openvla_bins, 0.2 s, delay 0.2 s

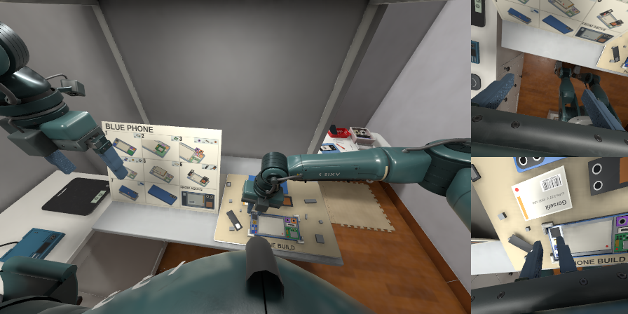R 63 174 515, -14 71 69, 98 19 0, 23. L -289 26 319, 1 73 68, 99 8 -9, 110. Base. Camera 542, 0 -73 -68

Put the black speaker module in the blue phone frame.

113 109 148 131 113 144 53 128 128 128 128 128 128 255 128 128 128
